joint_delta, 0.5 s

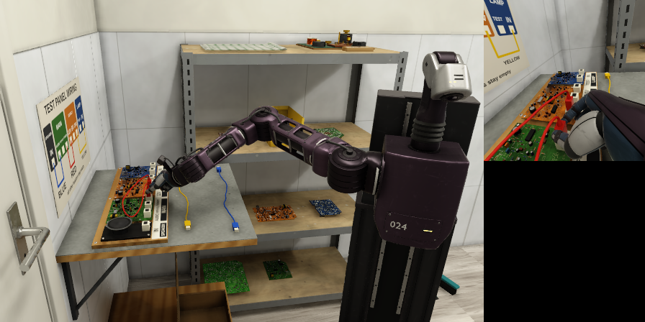R joints 72 128 -98 99 36 -68 166, 78 -741 917, 34 -66 -67, -90 -44 -2, 1, tips 17 33 102, 14 56 106, 6 37 53, -8 36 47, -18 35 43. Torso joints 570. Base. Camera 949 -128 1434, -87 -31 -37, -34 94 2

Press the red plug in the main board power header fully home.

R500499500502503500500518t497485502i500509500m500500505r500499502l500499503 B500500500
